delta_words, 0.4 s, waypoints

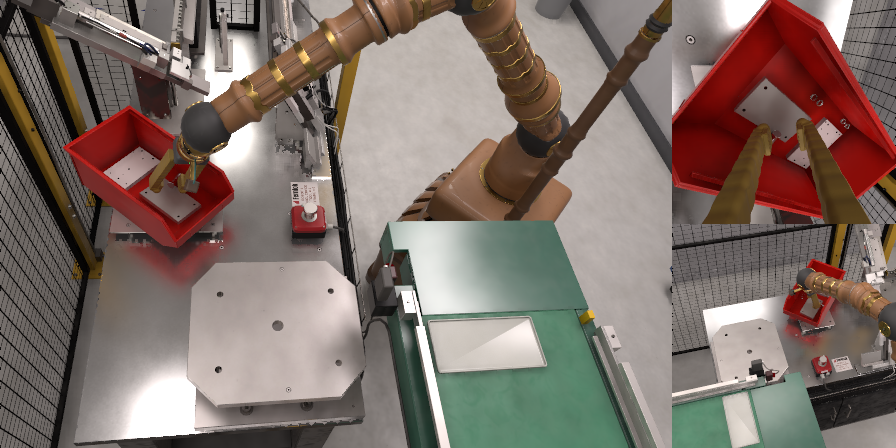R -256 1014 786, -36 90 26, -91 -28 -31, 41. Camera 1120, 12 81 57, 99 -14 0

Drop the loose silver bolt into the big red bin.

R right 4 up 77 away 2 tipaway 0 open 39
